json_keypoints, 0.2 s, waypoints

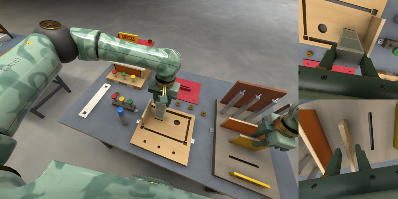R 374 -382 114, 0 0 -100, -98 18 0, 30. L 448 17 165, 0 0 -100, 17 99 0, 48. Base. Camera 147 14 584, 59 12 -80, 19 -98 0
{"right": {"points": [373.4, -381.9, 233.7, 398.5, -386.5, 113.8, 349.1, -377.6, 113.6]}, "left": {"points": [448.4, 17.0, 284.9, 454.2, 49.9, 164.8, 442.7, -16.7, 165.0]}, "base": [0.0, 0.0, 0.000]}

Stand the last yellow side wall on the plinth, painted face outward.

{"right": {"points": [373.9, -381.0, 227.8, 398.9, -385.3, 107.9, 349.4, -376.9, 107.8]}, "left": {"points": [448.6, 17.8, 280.7, 453.5, 45.7, 160.6, 443.7, -10.9, 160.8]}, "base": [0.1, 0.0, 0.000]}
